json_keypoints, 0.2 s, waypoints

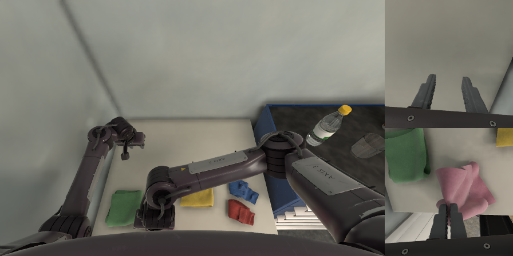R 213 133 969, 1 24 -97, -1 -97 -24, 4. L 544 259 912, 21 0 -98, 1 100 1, 39. Base. Head 0 54. Camera 128 3 1642, 58 0 -82, 0 -100 0
{"right": {"points": [212.8, 104.7, 1085.7, 213.6, 144.7, 971.9, 213.3, 121.3, 966.2]}, "left": {"points": [518.8, 258.2, 1029.3, 543.9, 288.1, 912.0, 543.5, 229.2, 911.7]}, "base": [0.0, 0.0, 0.000], "head": [0.000, 0.950]}

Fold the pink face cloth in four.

{"right": {"points": [212.6, 104.1, 1085.4, 213.4, 143.1, 971.4, 213.1, 122.2, 966.2]}, "left": {"points": [518.8, 258.1, 1029.2, 543.9, 287.9, 912.0, 543.4, 229.0, 911.7]}, "base": [0.1, 0.1, 0.000]}
